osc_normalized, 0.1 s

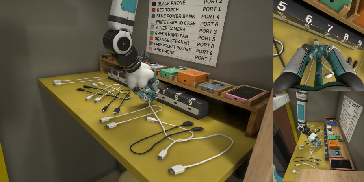R 508 -117 46, 61 -4 -79, -43 -86 -28, 8, tips 0 -12 148, 11 -4 147, 8 10 147, -6 9 147, -12 -4 148. Base. Camera 28 -582 300, 62 71 -34, 77 -64 5

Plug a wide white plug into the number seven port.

[0.021, 0.002, -0.009, 0.000, 0.000, 0.000, 0.95, 0.000, 0.000, 0.000, 0.000, 0.000, 0.000, 0.000, 0.000, 0.000, 0.000, 0.000, 0.000, 0.000, 0.000, 0.000, 0.000, 0.000, 0.000]
